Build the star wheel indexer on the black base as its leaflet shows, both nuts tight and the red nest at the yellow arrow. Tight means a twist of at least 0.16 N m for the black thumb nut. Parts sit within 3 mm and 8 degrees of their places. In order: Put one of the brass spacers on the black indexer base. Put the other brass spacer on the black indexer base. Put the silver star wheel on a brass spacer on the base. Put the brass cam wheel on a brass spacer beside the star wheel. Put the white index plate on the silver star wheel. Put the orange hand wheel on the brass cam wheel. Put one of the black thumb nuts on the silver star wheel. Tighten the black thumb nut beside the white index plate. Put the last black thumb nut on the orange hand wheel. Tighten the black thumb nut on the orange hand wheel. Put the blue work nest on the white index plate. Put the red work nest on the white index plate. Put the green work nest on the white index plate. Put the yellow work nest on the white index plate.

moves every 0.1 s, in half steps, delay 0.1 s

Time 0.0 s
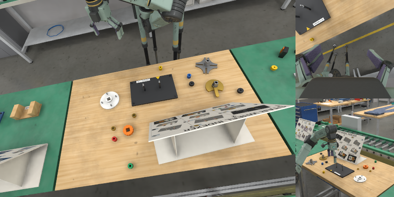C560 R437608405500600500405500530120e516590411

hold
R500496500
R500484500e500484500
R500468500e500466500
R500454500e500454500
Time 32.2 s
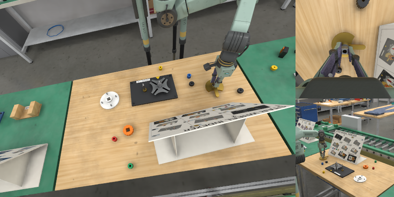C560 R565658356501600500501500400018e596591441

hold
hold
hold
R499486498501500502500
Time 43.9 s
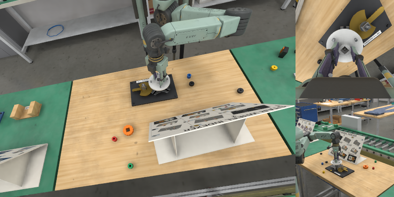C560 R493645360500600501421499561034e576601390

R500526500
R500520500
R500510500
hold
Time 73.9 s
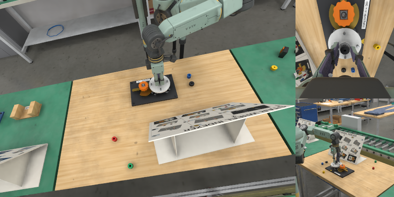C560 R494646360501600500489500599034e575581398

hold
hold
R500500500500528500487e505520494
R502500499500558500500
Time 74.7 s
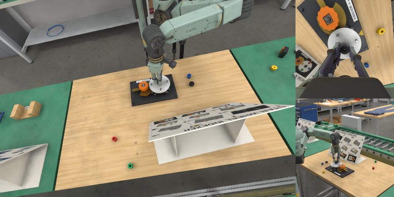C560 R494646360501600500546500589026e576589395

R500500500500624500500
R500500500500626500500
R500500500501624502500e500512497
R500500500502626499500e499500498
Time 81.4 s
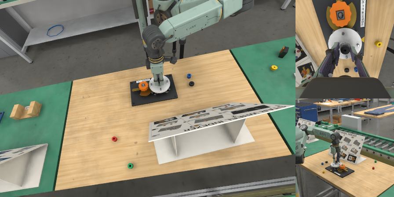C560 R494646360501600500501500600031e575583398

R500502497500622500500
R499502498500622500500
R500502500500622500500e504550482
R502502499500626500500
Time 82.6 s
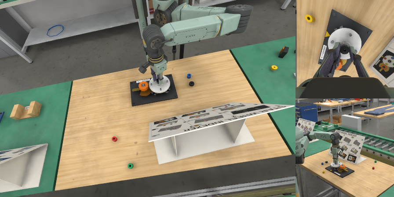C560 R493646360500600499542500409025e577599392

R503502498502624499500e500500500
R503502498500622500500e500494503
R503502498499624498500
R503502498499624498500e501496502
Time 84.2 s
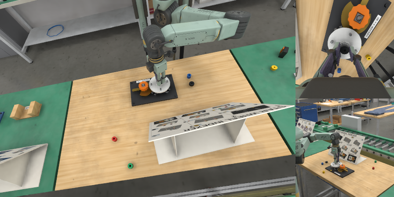C560 R494646360501600501449500586025e576604390

R500500500500500500500
hold
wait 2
R500500497498472501510
R499502496498440501509
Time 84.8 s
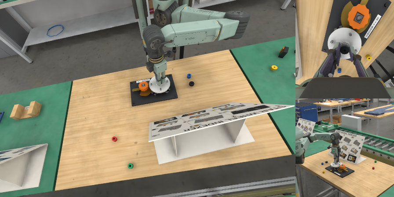C560 R494646360501600501449500586025e576604390

R500502497499410498500
R500500500500390500500
R500498500500380500500
R500500500498374501500
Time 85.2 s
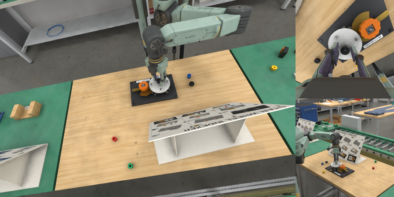C560 R494647360501600500416501554035e577599392

R502500499498376501500
R502500499500376500500e497446522
R500498500500378500500e495470511
R500500500500376500500e499486506
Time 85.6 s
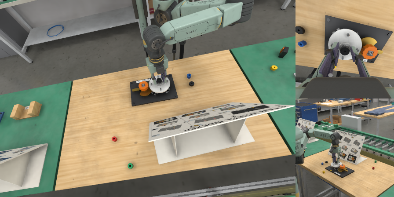C560 R494646360500600500410500457034e576588396

R500500500498376501500e502506499
R500500500500376500500e502496503
R500500500500376500500e502504499
R500500500500378500500e500494503
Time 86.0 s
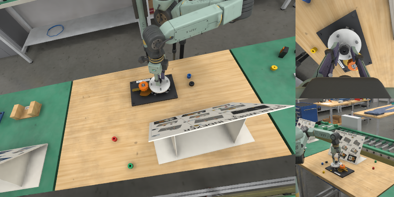C560 R494646360500600500478500402034e576587396

R500500500498376501500e500502500
R501500502499374498500e501500502
R500500500500376500500e500506497
R500500500500376500500e498496501
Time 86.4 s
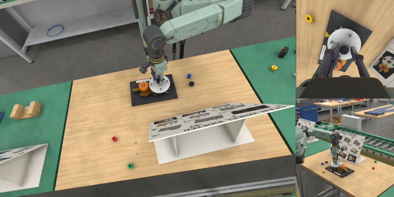C560 R494646360500600500561500421034e576587396

R500500500500374500500e500498500
R500500500499376498500e500506497
R500500500499376498500e500500500
R500500500500376500500e500500500
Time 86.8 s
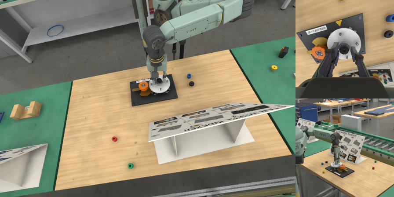C560 R494646360501600500600499499034e576587396

R500500500498376501500e500494503
R500500500498376501500e502506499
R500500500500378500500e498496501
R498500501500380500500
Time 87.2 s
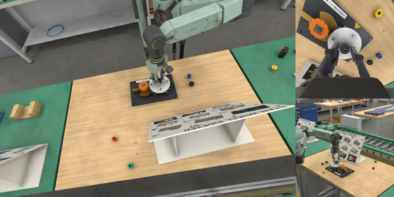C560 R494646360500600500563500577034e576587396

R500500500500398500500
R500500500500424500500e494470512
R500500500500456500500
hold
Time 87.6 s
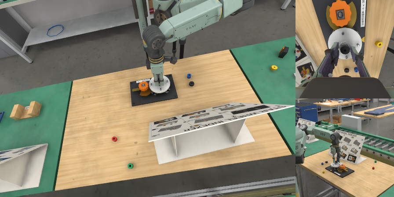C560 R494646360501600500495500600034e575581399

hold
hold
R500500500500526500466
R500500500500554500500
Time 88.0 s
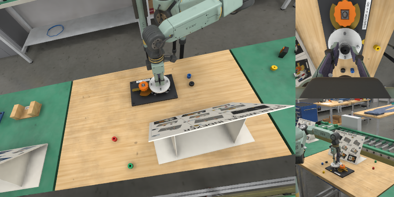C560 R494646360501600500488500599034e575580399

R500500500500582500500
R500500500500600500500e509548481
R500500497500610500500
R502500499502612499500
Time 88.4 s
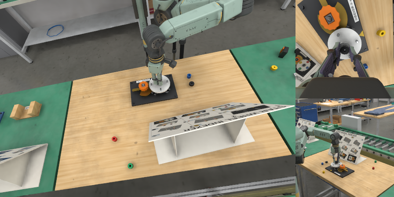C560 R494646360500600500532500595026e576587396

R502500499500614500500
R502500499500614500500
R502500499502612499500e499546481
R502500499502614499500e500526490
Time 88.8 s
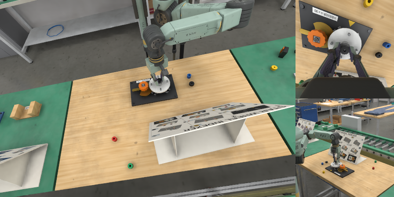C560 R494646360500600499594500533025e577596393

R502500499500614500500e499506498
R502502499500612500500e500502500
R503502498502612499500e498492501
R503502498502612499500
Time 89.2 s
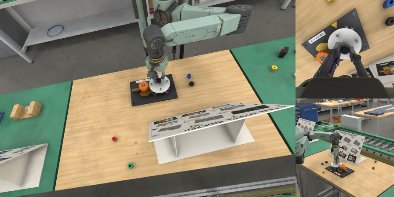C560 R493646360500600500588500453025e577600392

R503502498500612500500e500494503
R503502498499610498500
R503502498499612498500e498494501
R503502498502612499500e501496502
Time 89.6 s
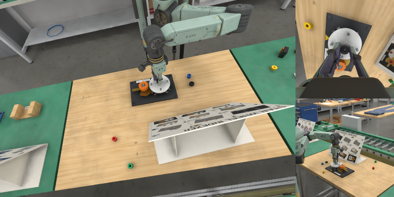C560 R493646360500600500526500404025e577600392

R503502498499612498500
R505502496499614498500e498496501
R504502495502614499500
R502502496499612498500e500490503
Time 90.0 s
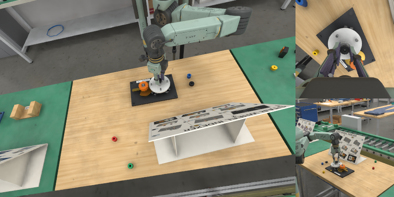C560 R493646360500600500449500414025e577600391

R502502496499602498500e500488503
R502502496499586498500
R502502496499572498500
R502502496499558498500e500500500
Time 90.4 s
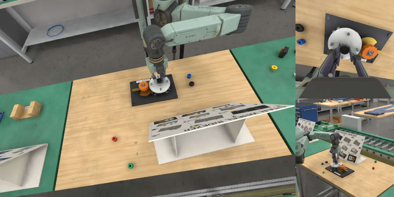C560 R494647360500600500404500471025e577600392

R502502496499536498500
hold
hold
hold
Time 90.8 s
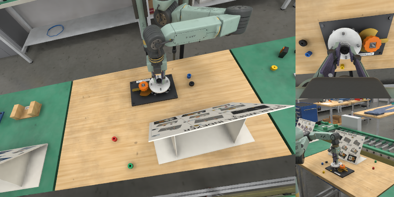C560 R494647360500600500400500498025e577600391

R500500500500500500500
hold
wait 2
R500500500500500500523
hold
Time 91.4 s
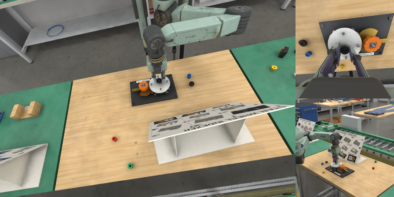C560 R494647360500600500400500498025e577600391

hold
hold
hold
hold
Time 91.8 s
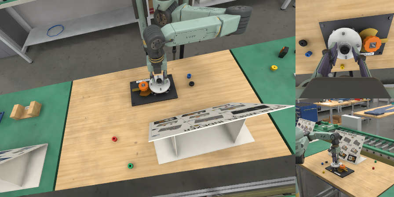C560 R494647360500600500400500498048e577600391

R502492499
R503470498
R520452497499492498500e508448528
R557448500499472498500e530438565
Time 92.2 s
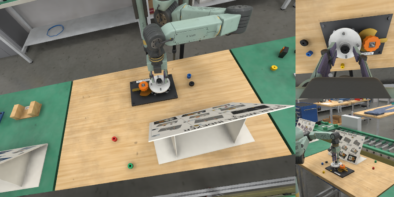C560 R494644360500600500400500498048e577599392

R592460504500454500500e549462588
R612478504501446502500
R618496505500442500500
R621512506500442500500
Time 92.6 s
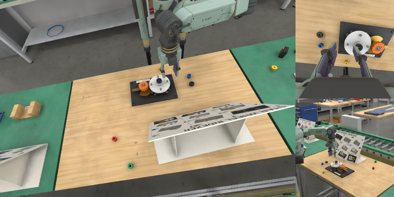C560 R510636360500600500404500471048e585591408

R609532507500448500500
R588560505502456499500
R561576502500470497500
R531572502500484497500
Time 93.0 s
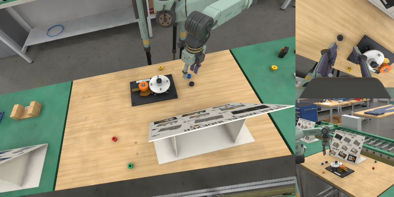C560 R533642362499600500423500437048e595596426

R511550502
R501524502
hold
R500500500
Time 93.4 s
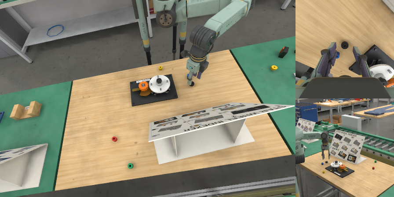C560 R537653362500600500427501431048e596601429

hold
R500508500
R497530502498500501500
R497546502
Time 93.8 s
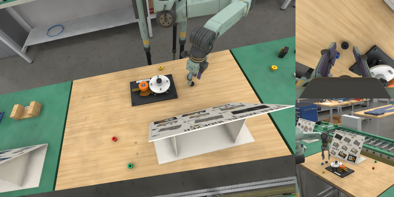C560 R537655362501600500427501431048e596601429

R498546501
R500532500
hold
R500504500
